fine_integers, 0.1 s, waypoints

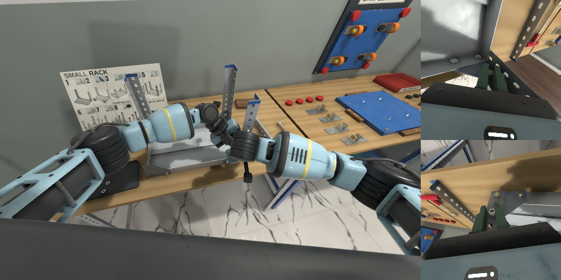R 510 -95 78, 50 -16 -85, -26 91 -32, 18. L 544 -80 79, -6 -65 -75, 24 -74 63, 12. Base. Head 5 49. Camera 143 6 575, 66 5 -75, 8 -100 0
51022,-9485,7769,-4657,25891,-3490,1785,54439,-8005,7948,24187,2658,-1751,1183,0,0,0,807,8502

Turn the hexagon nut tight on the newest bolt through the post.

51015,-9705,7607,-3090,26921,3881,1782,54494,-7958,7952,24264,2562,-1738,0,40,-35,0,945,8502
